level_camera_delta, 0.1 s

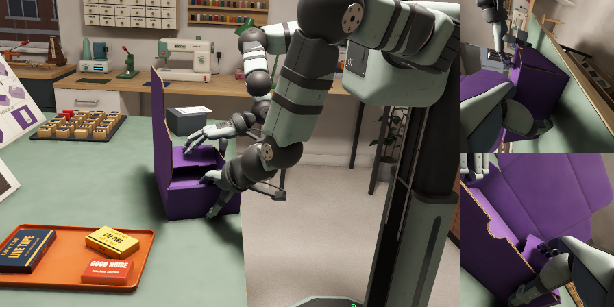R -52 386 965, -39 92 2, -90 -38 -22, 81, tips 13 -11 103, 18 89 104, 4 89 105, -10 90 102. L -28 418 753, -42 91 -1, 32 14 -94, 27, tips 12 -20 105, 18 -59 106, 4 -60 105, -10 -60 103. Base. Camera 442, 2 36 93, 100 -5 0

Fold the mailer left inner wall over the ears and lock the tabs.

R501499501499501497500t500502500i500497500m499497500r500496501 L501507497499500501501t501503500i500498500m500499500r499499499
